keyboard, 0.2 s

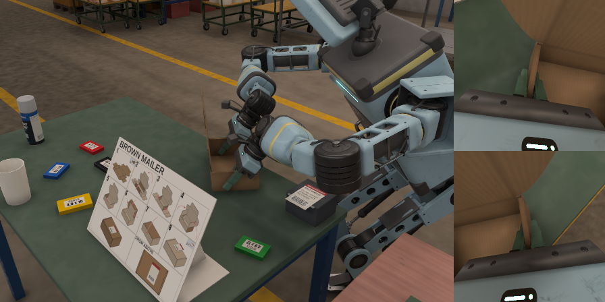R -19 703 1227, -61 79 -6, -10 0 100, 8. L 1 704 1025, -59 80 -8, -9 4 100, 10. Base. Camera 727, 0 50 87, 100 0 0

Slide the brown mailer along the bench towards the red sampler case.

R> x2 L> r9 i1 j2 x10
